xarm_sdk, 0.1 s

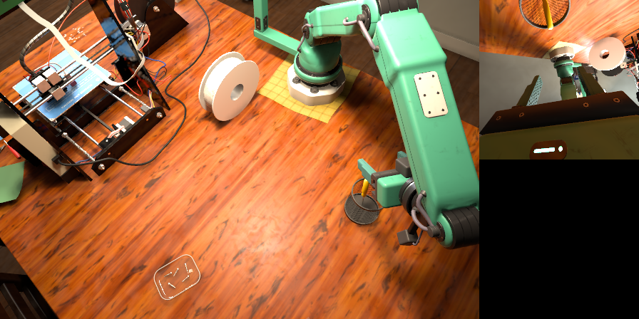R 268 309 211, -53 -62 -58, 76 -65 0, 70. Camera 665 342 804, -34 -38 -86, -64 76 -9
arm.set_servo_cartesian([267.6, 308.7, 211.0, -179.9, 54.7, 49.2])
arm.set_gripper_position(541)

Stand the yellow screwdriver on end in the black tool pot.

finish()
